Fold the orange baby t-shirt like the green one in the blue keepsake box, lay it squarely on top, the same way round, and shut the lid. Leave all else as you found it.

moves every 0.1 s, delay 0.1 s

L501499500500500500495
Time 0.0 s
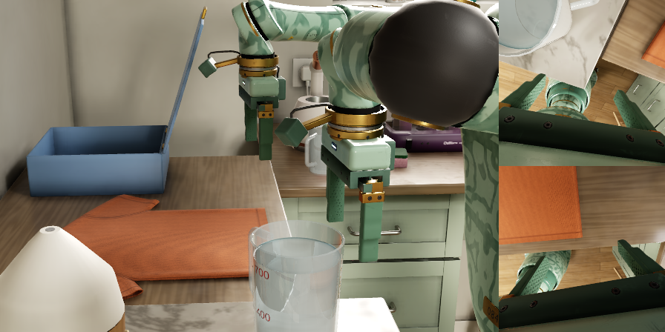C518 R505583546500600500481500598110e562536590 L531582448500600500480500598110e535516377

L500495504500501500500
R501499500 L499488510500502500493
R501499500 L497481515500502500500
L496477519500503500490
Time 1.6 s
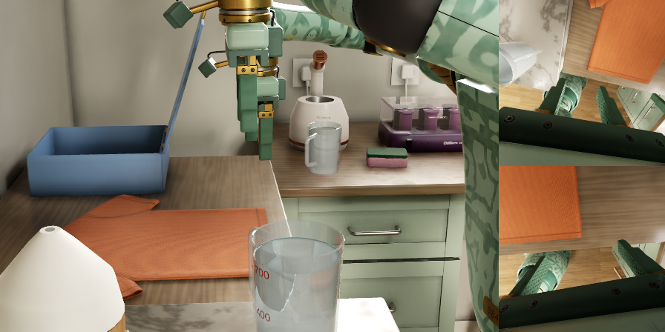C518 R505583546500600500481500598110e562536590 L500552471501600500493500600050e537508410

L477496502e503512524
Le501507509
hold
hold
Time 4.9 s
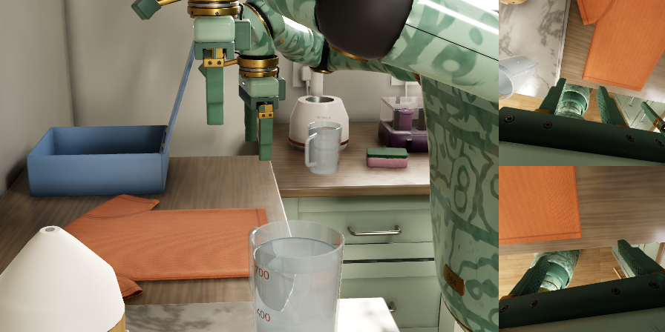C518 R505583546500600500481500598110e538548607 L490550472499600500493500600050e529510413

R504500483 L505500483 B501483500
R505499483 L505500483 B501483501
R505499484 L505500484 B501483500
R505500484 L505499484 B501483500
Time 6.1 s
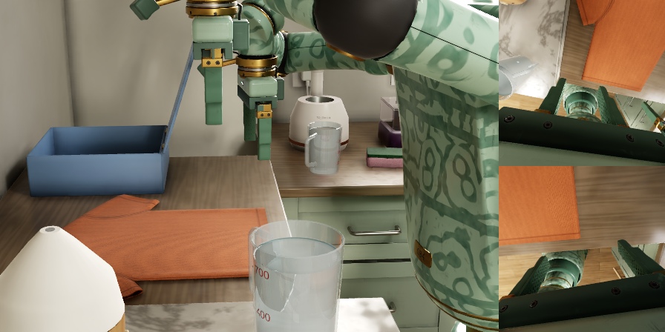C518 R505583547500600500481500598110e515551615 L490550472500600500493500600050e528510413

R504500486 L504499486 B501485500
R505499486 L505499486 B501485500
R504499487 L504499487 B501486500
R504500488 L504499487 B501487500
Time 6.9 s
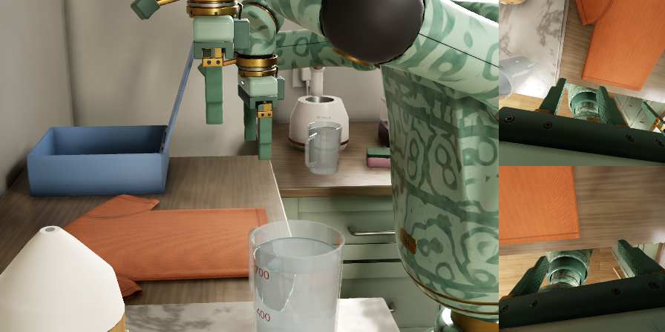C518 R505583547500600500481500598110e504551616 L490550473500600500493500600050e530511415

R502500490 L502500490 B501490501
R503499491 L503499492 B501491500
R503499492 L503499492 B500491500
R502499493 L503500493 B500492500
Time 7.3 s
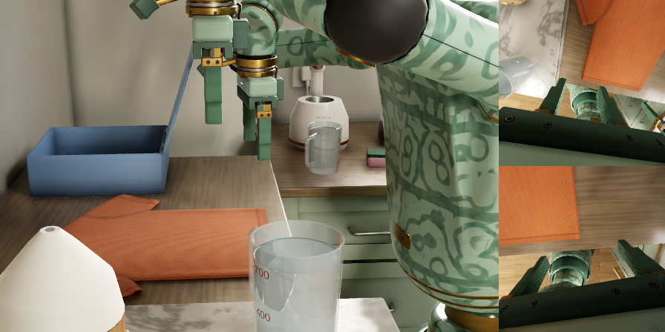C518 R504583547501600500481500598110e500550616 L490550473500600500493500600050e531511416

R502499494 L503500494 B501493500
R502500494 L502500494 B501494500
R502500495 L501499495 B500495500
R502499496 L502499496 B500496500
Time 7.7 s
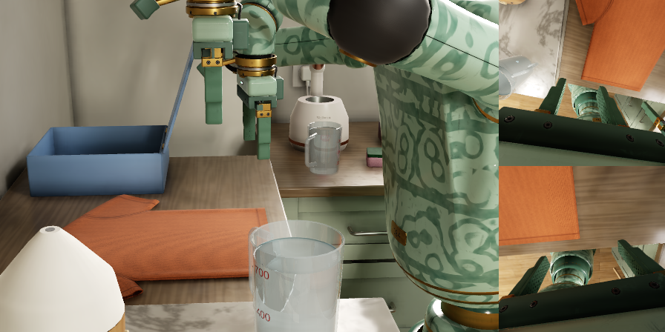C518 R504583547500600500481500598110e497550616 L490550473500600500493500600050e532512417

R502499497 L502499497 B500497500
R501500498 L501500498 B500498500
B500498500
R501499497 L501499497
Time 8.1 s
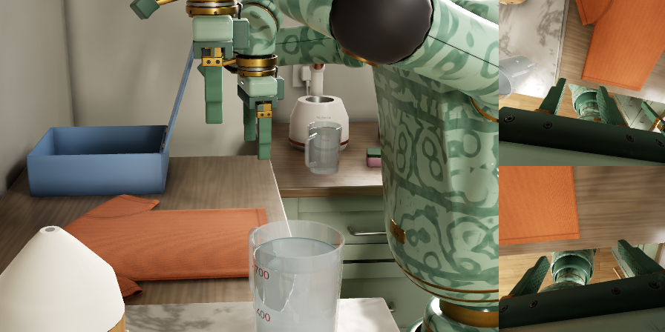C518 R505583547500600500481500598110e496550616 L490550473500600500493500600050e533512417

R502499494 L502499494 B500500499
R501499493 L502500493 B500500497
R500500495500499500500 L503500494500499500500 B500500495
R500500496 L503499495500498500500 B500500493
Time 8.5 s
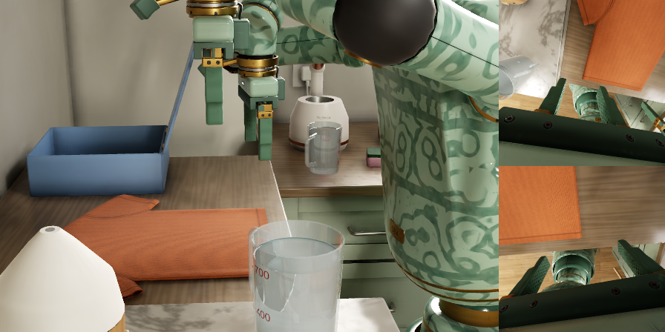C518 R505583546500600500481500598110e495549615 L490550471500600500493500600050e533512417

R500500495500498500500e498505493 L504499494500498500500 B500500492
R499499493500497500500 L505500491500498500500 B500500490
R499500491500497500500 L506500490500497500500e506503492 B500500487
R499500490500497500500 L506499490500497500500e506503492 B500500486
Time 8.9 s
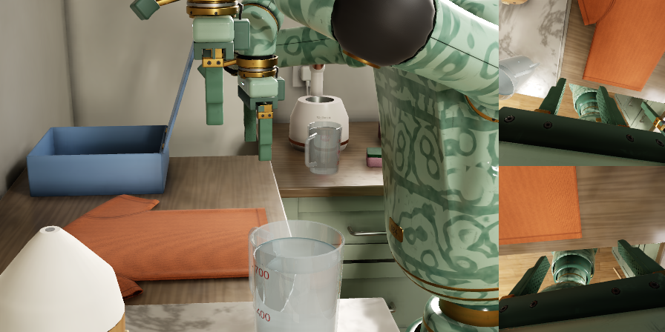C518 R505583546501600500480500598110e497551614 L490550471500600500493500600050e533512416

R498499490500497500500 L506499488500497500500 B500500485
R498499489499497501500 L508499486500497500500 B500500483
R499500488499497501500 L509499486500496499500 B500500481
R499500487500496500500 L509499486500496499500 B500500480
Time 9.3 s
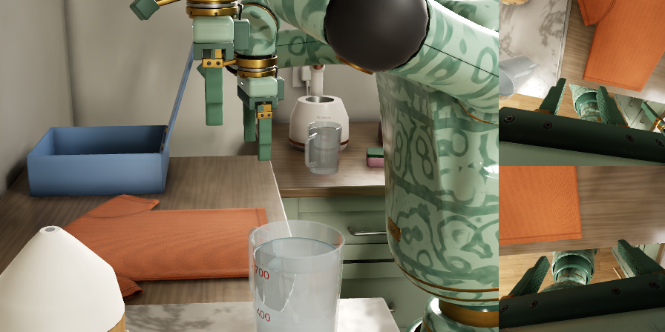C518 R505583546500600500481500598110e498551615 L490550471500600500493500600050e531513414

R498499486500495500500 L509500484500496500500 B500500479
R498499485500495500500 L509500483500496500500 B500500478
R498499484500496500500 L510499483500495500500 B500500477
R497500485500496500500e496504483 L510499483499495500500 B500500477
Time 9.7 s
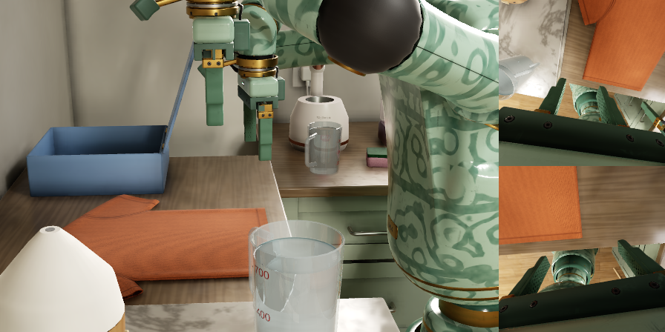C518 R505583546500600500480500598110e501551615 L490550471500600501493499600050e529513413

R498500485500495500500e496505483 L510500482499495500500 B500500477
R498499484499495500500 L510499482500495500500 B500500477
R498499484499495500500 L510499482500496500500 B500500476
R498500484500495501500 L510500482500496500500 B500500476
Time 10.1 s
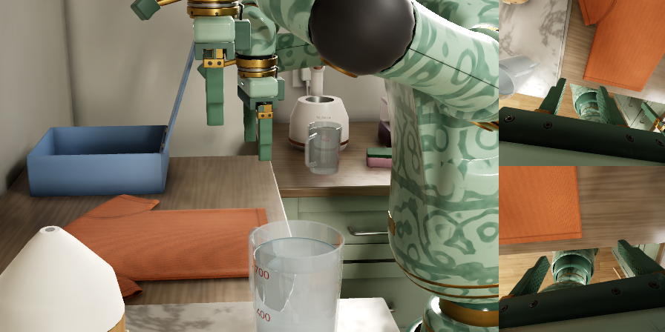C518 R505583546501600500480500598110e505552614 L490550471500600500492500600050e527513412

R498500484500496501500 L510500482500495499500 B500500476
R498499484500496500500 L510499482500495499500 B500500477
R498499485500495500500 L510499483499496500500 B500500478
R498500486500495500500e496505485 L509500483499496500500 B500500478
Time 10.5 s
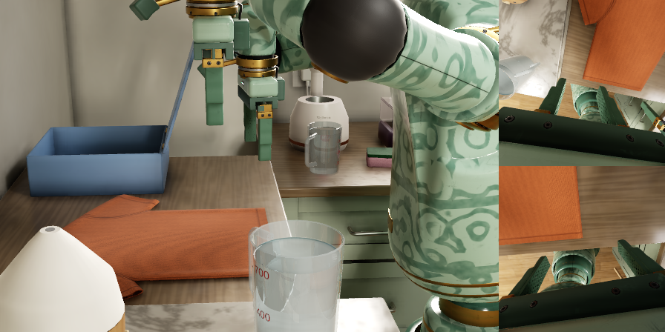C518 R505583546501600500481500598110e509552614 L490550471500600501493499600050e525514411

R498500487499496500500 L509499484500495500500 B500500479
R498499487499497500500 L509499485500496500500 B500500481
R499499488500497501500 L508499486500496500500 B500500482
R499500489500496501500 L507500487500497500500e513498492 B500500483
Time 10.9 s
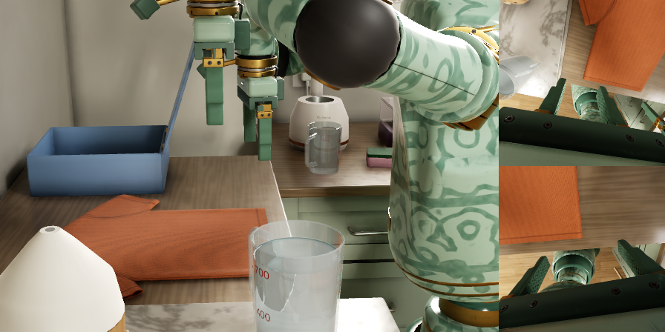C518 R505583546501600500481500598110e513553614 L490550471500600500493500600050e524516411

R499500490500496500500 L507500489500497500500e514496492 B500500484
R499499491 L506499490500497500500e512496494 B500500486
R499499491500498500500 L505499491499498500500e510496495 B500500488
R499500493500498500500 L505499492499498500500e510495495 B500500490
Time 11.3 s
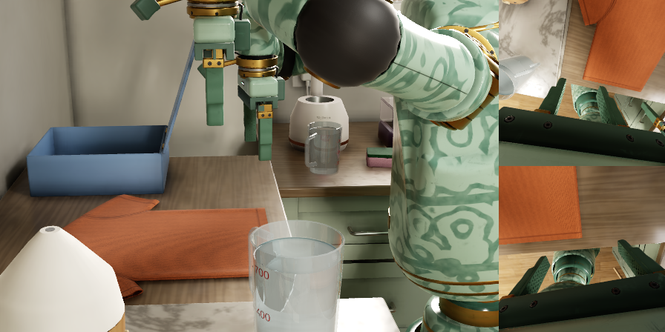C518 R505583546501600500481500598110e516553613 L490550471500600500493500600050e524515411

R499500495500498500500 L504499493500498500500e508498496 B500500491
R500499496 L503499495e506499497 B500500493
R500499497 L502500497500499499500e504498498 B500500495
R500500498500499500500 L502500498
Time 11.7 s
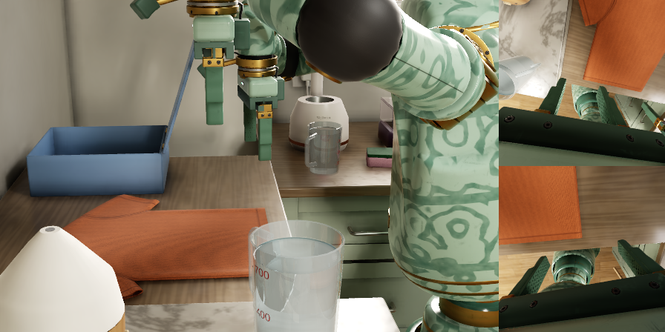C518 R505583546501600500481500598110e517553613 L490550471500600500493500600050e525514411

hold
hold
L500499500
R501499500
hold
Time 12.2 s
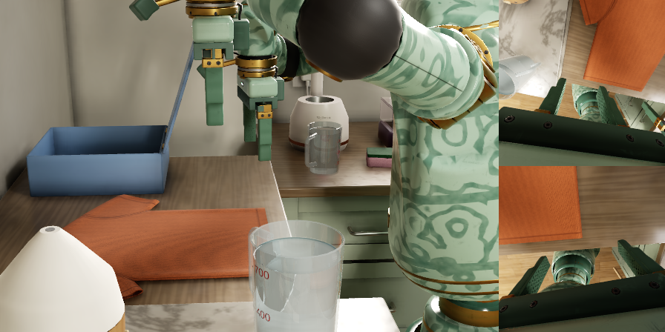C518 R505583546501600500480500598110e518553613 L490550471501600500493500600050e525514411

hold
R500501500499497500497 L498500506
R499502500499493501494 L495501512500501500500
R499503500499491502500e501501502 L493501516500502500500
R499503499499490502495 L493501517500502500497
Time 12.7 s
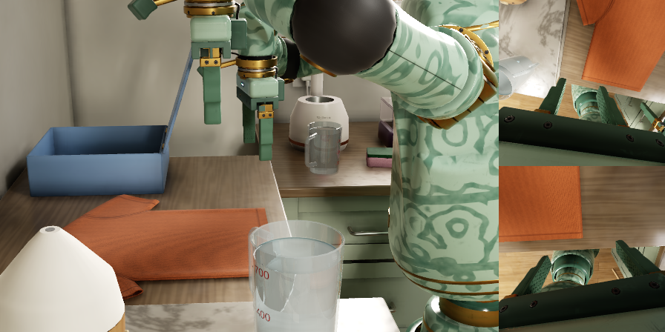C518 R505584546500600499475501597104e518555613 L489550474501600500493500600050e523513413

R499504499498489501500e501502503 L492501519500502500500
R499505499498488501495e502502504 L491501521501502501500
R498505499498487502500e502504504 L490502523501502501500
R499504498497486502495e502506503 L489502524500503500500
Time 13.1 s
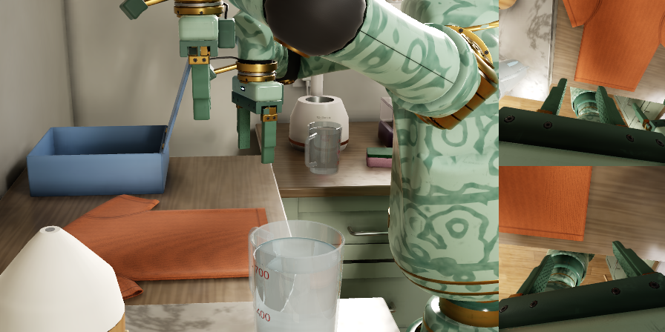C518 R504586545499600497459502591094e518555614 L485551482501600500497500600047e517509419

R499505499497486502500e503507504 L489502526500503500500
R498505499497485502494e503507503 L488502527501503501500
R498505499498484502500 L488502528501502501500
R498506498498484502494 L487502528500503500497
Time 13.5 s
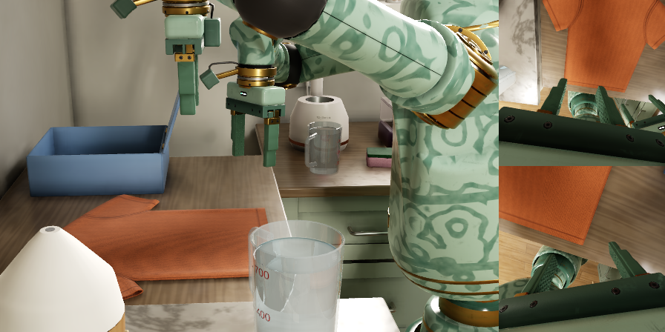C518 R503588545497600492440504580083e520558615 L480552493501600500501500600047e509506428

R498506498497484502500 L487502529500503500500
R498506499497484503494 L487502530501503501500
R499506499497483503500 L487502529501503501500
R499506498497483502494 L487502529500503501500
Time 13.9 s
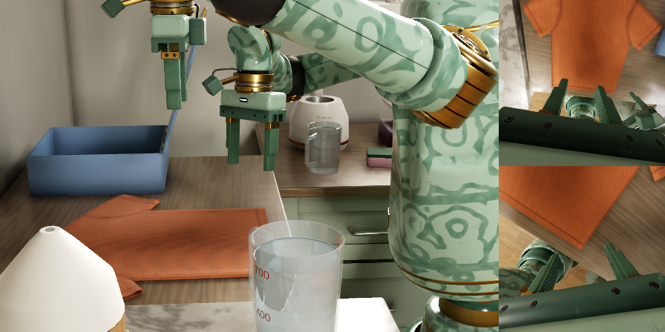C518 R502591544496599487422505562071e522565615 L474553506501600500505500600044e502505440

R499507498498484502500e506511500 L487502529500503501500
R499506499498484502495e505508502 L487502529501503500497
R499505499497484502500e505511500 L488502528501502500497
R499506498497485502495 L488502527500502501500
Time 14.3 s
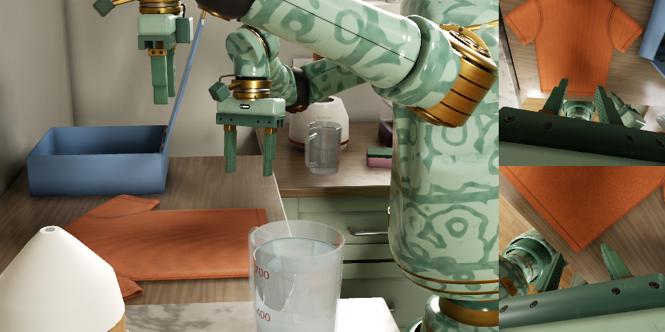C518 R501593543497598483409504540060e524571615 L468554519501600500510500600041e496505453

R498505498498485503500 L488502526500503501500
R499505498498486502495 L489501525501503501500
R500505499498487502500 L489501523501502501500
R500504499498488502497 L490501521500502501500
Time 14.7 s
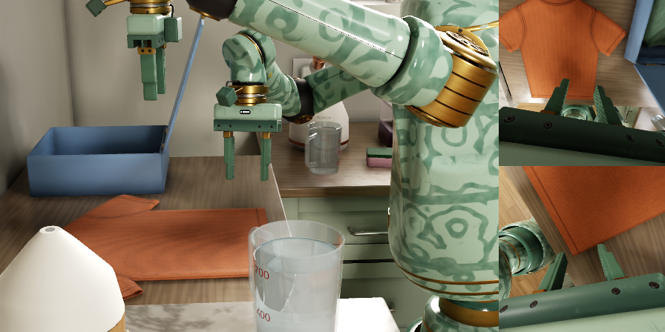C518 R500596542499598478402503518050e527576613 L462555530501600500514500599041e493506466

R499504499498489502500e504506499 L491501520500502501500
R499503499498490501497e502503501 L492501518
R500503499498491501500 L493501515501502500500
R500503499499492501500 L495501513
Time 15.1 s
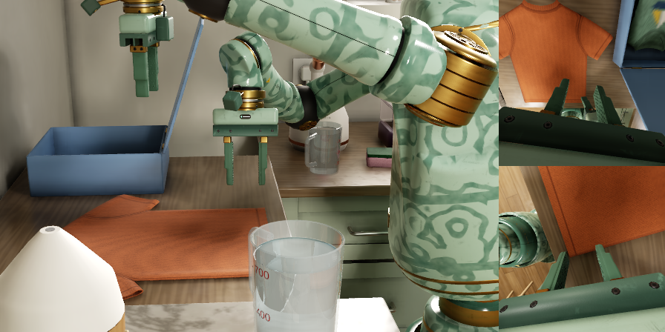C518 R500598542501597475400501500044e528579613 L458556539500600499516501599041e492508476

L497500507
L500499502500500501500
L501499500
hold
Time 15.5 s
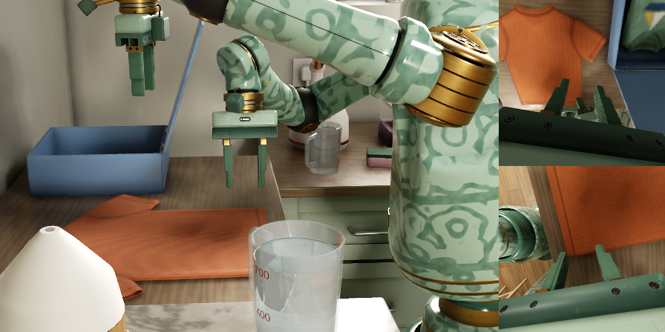C518 R500599542502597474400500493044e529580612 L456556542500600500518500598041e492509480

hold
hold
L499502500501503500500
R501500500 L497505501501507501500
R501501500 L496507502501509501500
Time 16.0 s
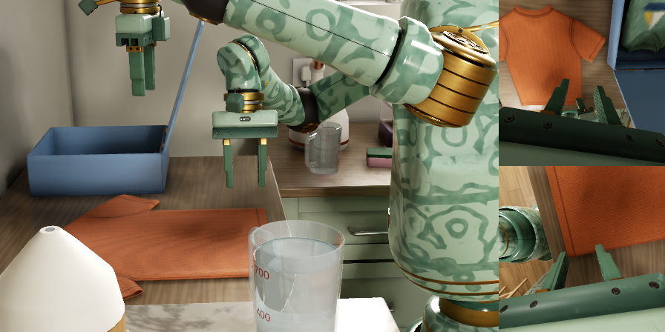C518 R500599542502597474400500493044e529580612 L456557543500600500519500598041e491509480

R501501500 L496507502501510501500
R500501500 L496509502502511501500
R500502500 L495510502502512501500
R501502500 L494511503502513501500
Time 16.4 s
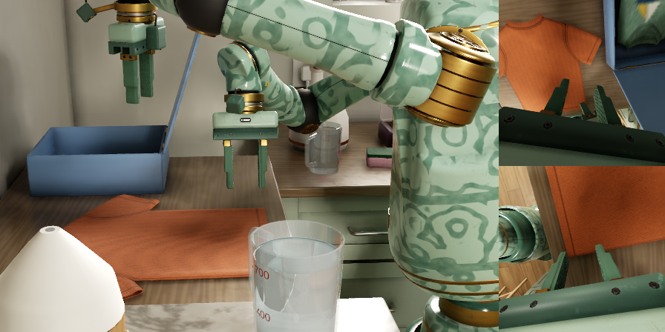C518 R500599542502597474400500493044e529581612 L454560543499600502532498595041e490513480

R501501500 L495511504502514502500
R501502500 L495513504502515502500
R501502500 L495514504502515502500
R501502500 L495515504503515502500
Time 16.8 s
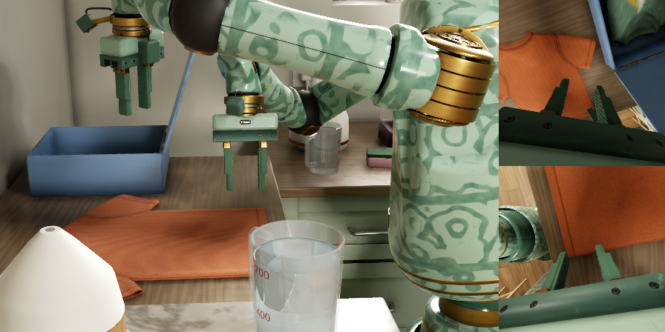C518 R500600542502597474400500494044e530582612 L451566545498600506553496585041e488519480

R500502500 L495516505503516501500
R500502500 L495516505503517501500
R501502500 L495517505502517502500
R501502501 L496518505502517502500
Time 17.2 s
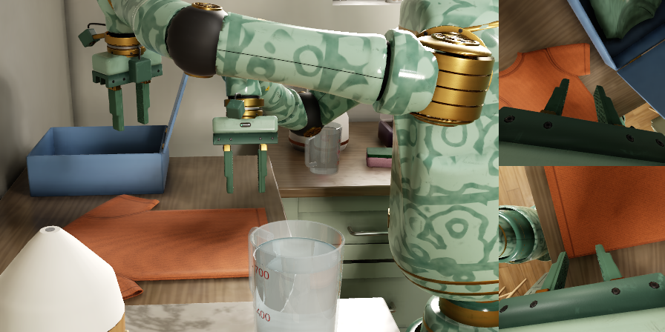C518 R500602542502597474400500493044e530583612 L449573547498599510573494569041e487527480

R501502501 L497518506503517502500
R501502500 L497518505503517502500
R501502499 L497518505503516502500
R501502500 L497518506502513502500
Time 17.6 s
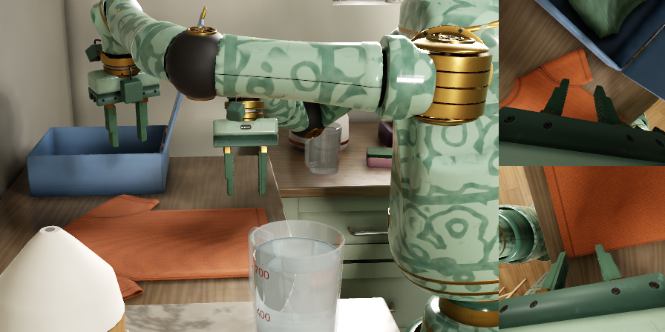C518 R500603542502597474400500494044e531583612 L447581549499599514588494547041e486535481

R501502500 L497518506502511502500
R500502500 L498518506502510502500
R500502500 L498518505501508502500
L498518505501508502500
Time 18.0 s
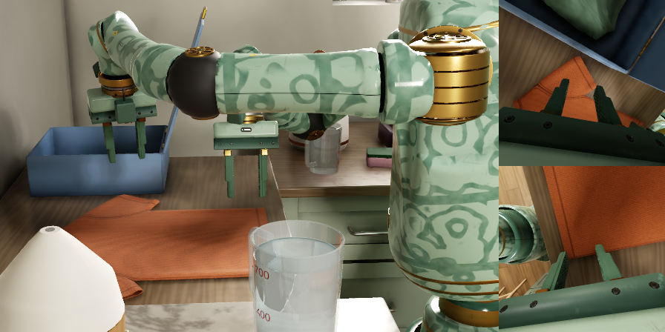C518 R500604542502597474400500493044e532584612 L446590552499599517595496530041e486541483

R501501501 L498518505501508502500
R501502500 L499516506502507502500
R501502500 L500516505502507502500
R501501500 L499514504501507502500
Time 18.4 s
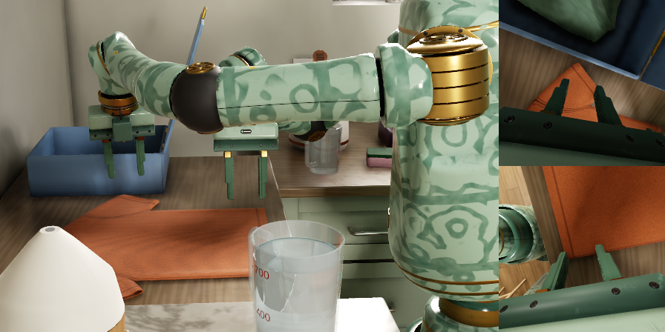C518 R500605542502597474400500493044e532585612 L445598554499598519598497518041e487547485

R501501500 L499513504501506502500
L500512504501505501500
R501501500 L500510503500504501500
L500505502
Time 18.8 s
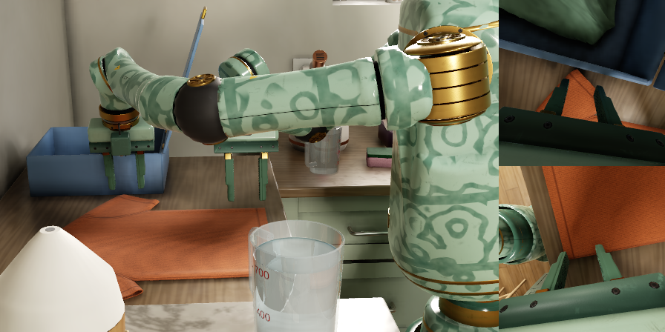C518 R500605542502597474400500493044e533586612 L444604556499598520600499509041e488551487

hold
R500499500
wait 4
R501499500 L501499500
hold
hold
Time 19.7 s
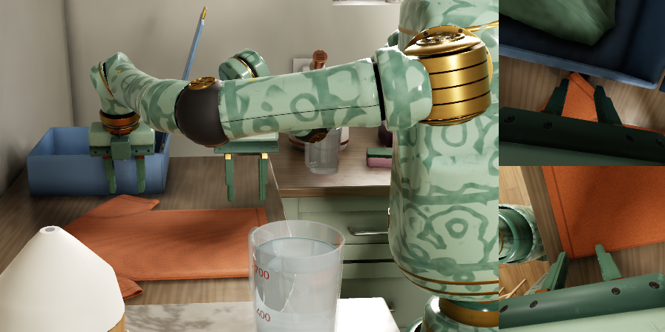C518 R500605543502597474400500493044e533586612 L444606556499598520600500507041e488551488

R501501499 L500500500
R501503499 L500502500
R501504500 L501504500
R500504500 L501505500
R500505500 L501505499
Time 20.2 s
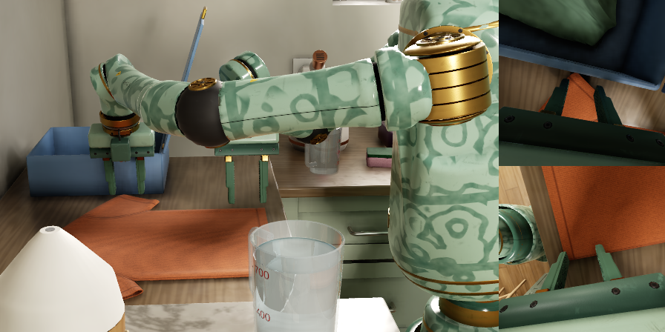C518 R501607542502597474400500493044e533586612 L444607556499598520600500507041e488552488

R501505500 L501504500
R501504500 L500504500
R500503500 L500503500
hold
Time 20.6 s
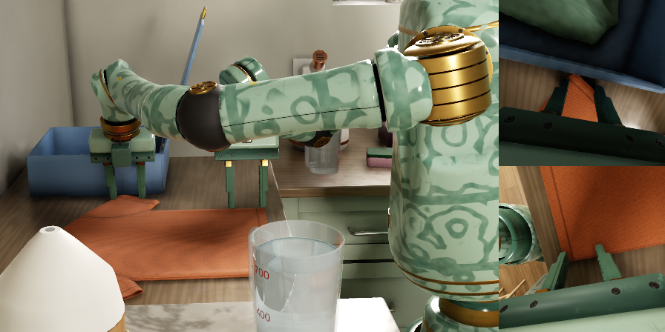C518 R500609543502597474400500493044e535588611 L444609556499598520600500507041e489553488

R501500500500500500497
R501500500
hold
hold
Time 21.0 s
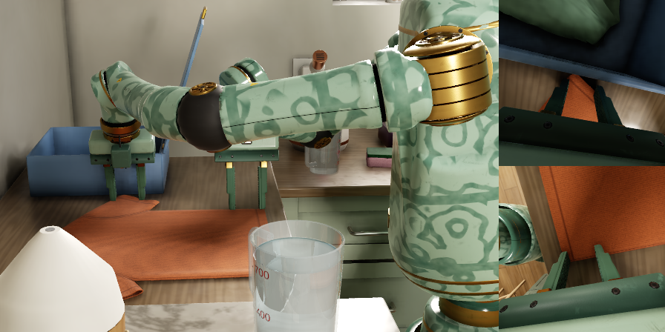C518 R500609543502597474400500494041e535589611 L444609556499598520600500507041e489553488

hold
R500500500 L501500500
R500501500 L501501500
R501502500
R501502500 L500501500
L500502500
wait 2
R500502500500500500495 L500501500500500500494
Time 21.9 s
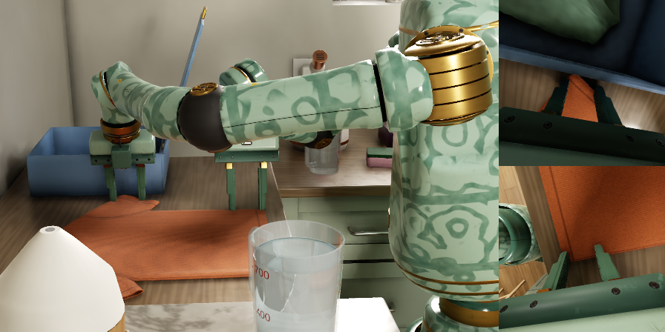C518 R500610542502597474400500493041e535589611 L444609556499598520600500507041e489554488

R499502500500500500490 L500501500500500500490
R498502500
R498502500500500500496 L499501500500500500495
R498502500
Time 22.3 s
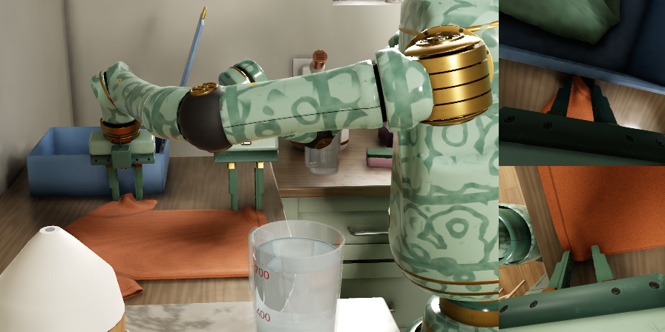C518 R500610542502597474400500493031e535589611 L444609556499598520600500507031e489554488

R498502500500500500495 L499501500500501500495
R497502500
R498502500500500501495 L500501500500500500496
R498502500
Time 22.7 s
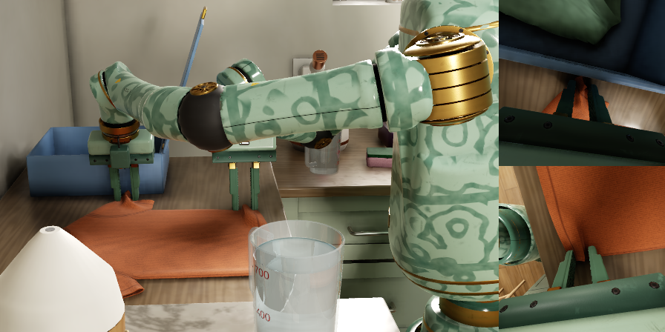C518 R499610542502597474400500493022e535589610 L444609556499598520600500506021e489554489

R498502500500500500495e502503496 L499501500500500501495
R498502500e502503496
R498502500500500500497 L500501500500500500497
R498502500 L500501500
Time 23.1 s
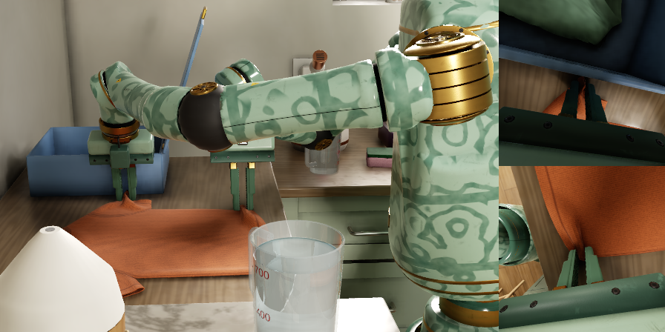C518 R499610542502596474400500493013e535589610 L444609556498598520600500507012e489553489

R498502500500501500497 L499501500500500500497
R497502500
hold
R498501500 L499501500
